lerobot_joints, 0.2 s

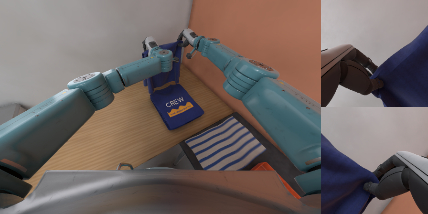R joints 81 5 -77 14 -13 19 87, 793 -117 1168, 63 32 -70, 63 32 71, 0, tips 22 41 123, 22 58 127, 6 53 125. L joints 75 -3 -78 55 -14 -82 89, 701 68 1167, 63 32 -70, -63 -31 -71, 2, tips 14 -37 124, 22 -54 126, 1 -55 126. Torso joints 431. Base. Head 0 55. Camera 105 1 1477, 57 0 -82, 0 -100 0
{"right_j1.pos": 81.4, "right_j2.pos": 5.1, "right_j3.pos": -77.4, "right_j4.pos": 13.6, "right_j5.pos": -12.9, "right_j6.pos": 18.6, "right_j7.pos": 86.6, "right_grip.pos": 0, "right_thumb_x.pos": 22.1, "right_thumb_y.pos": 41.4, "right_thumb_z.pos": 123.0, "right_index_x.pos": 21.6, "right_index_y.pos": 58.1, "right_index_z.pos": 126.8, "right_middle_x.pos": 6.2, "right_middle_y.pos": 52.6, "right_middle_z.pos": 124.6, "left_j1.pos": 74.7, "left_j2.pos": -2.5, "left_j3.pos": -78.2, "left_j4.pos": 54.5, "left_j5.pos": -14.2, "left_j6.pos": -82.0, "left_j7.pos": 89.3, "left_grip.pos": 2, "left_thumb_x.pos": 13.5, "left_thumb_y.pos": -37.3, "left_thumb_z.pos": 123.8, "left_index_x.pos": 22.1, "left_index_y.pos": -54.3, "left_index_z.pos": 126.0, "left_middle_x.pos": 0.5, "left_middle_y.pos": -54.9, "left_middle_z.pos": 126.0, "t1.pos": 430.9, "forward.pos": 0.0, "left.pos": 0.0, "turn_left.pos": 0.0, "pan.pos": 0.1, "tilt.pos": 54.9}

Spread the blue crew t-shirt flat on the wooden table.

{"right_j1.pos": 80.4, "right_j2.pos": 6.4, "right_j3.pos": -80.8, "right_j4.pos": 16.0, "right_j5.pos": -7.9, "right_j6.pos": 17.1, "right_j7.pos": 84.4, "right_grip.pos": 0, "right_thumb_x.pos": 20.2, "right_thumb_y.pos": 72.3, "right_thumb_z.pos": 106.4, "right_index_x.pos": 19.2, "right_index_y.pos": 29.4, "right_index_z.pos": 112.5, "right_middle_x.pos": 5.2, "right_middle_y.pos": 41.9, "right_middle_z.pos": 118.3, "left_j1.pos": 75.2, "left_j2.pos": -2.3, "left_j3.pos": -82.3, "left_j4.pos": 54.6, "left_j5.pos": -11.1, "left_j6.pos": -82.6, "left_j7.pos": 92.4, "left_grip.pos": 0, "left_thumb_x.pos": 20.2, "left_thumb_y.pos": -74.3, "left_thumb_z.pos": 104.7, "left_index_x.pos": 18.8, "left_index_y.pos": -28.7, "left_index_z.pos": 113.0, "left_middle_x.pos": 4.6, "left_middle_y.pos": -39.9, "left_middle_z.pos": 117.7, "t1.pos": 432.2, "forward.pos": 0.0, "left.pos": 0.0, "turn_left.pos": 0.0, "pan.pos": 0.1, "tilt.pos": 54.9}
